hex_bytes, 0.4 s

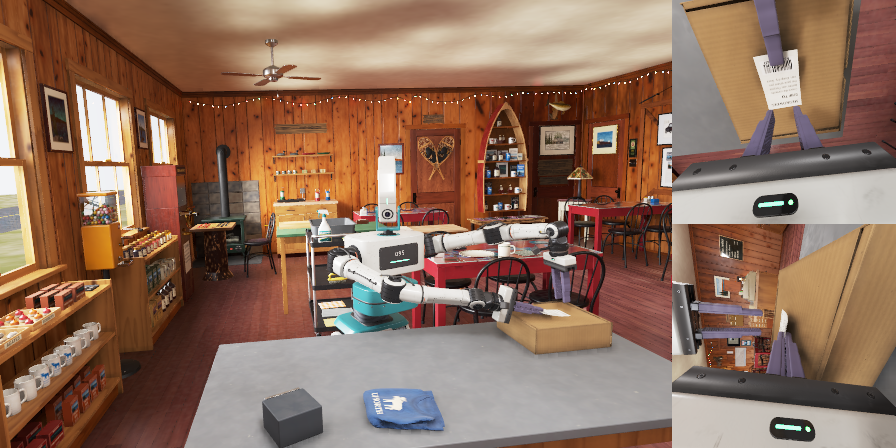R 735 565 1587, 95 26 16, -26 97 -4, 0. L 829 521 1599, 12 99 2, -14 0 99, 36. Base. Camera 672, 0 13 99, 100 4 0

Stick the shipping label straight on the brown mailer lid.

800800800800800800FFF8028058AA800800800B81800800800
